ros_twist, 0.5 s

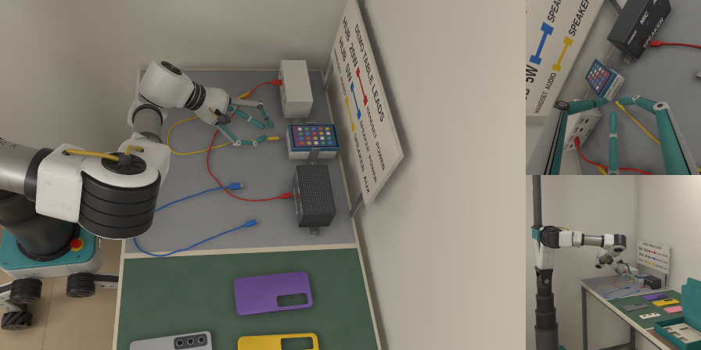R 671 -8 61, 79 -1 -62, -62 1 -79, 24, tips 0 -19 199, 16 9 200, -16 9 200. Base. Camera 498 -631 905, 15 50 -85, 99 -14 9

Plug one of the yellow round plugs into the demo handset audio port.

twist: {linear: {x: 0.030, y: 0.007, z: -0.066}, angular: {x: 0.00, y: 0.00, z: 0.00}}
gripper: {position: 0.008}
thumb: {thumb_x: 0.000, thumb_y: 0.004, thumb_z: -0.001}
index: {index_x: -0.008, index_y: -0.006, index_z: -0.002}
middle: {middle_x: 0.009, middle_y: -0.006, middle_z: 0.000}
cmd_vel: {linear: {x: 0.000, y: 0.000}, angular: {z: 0.000}}
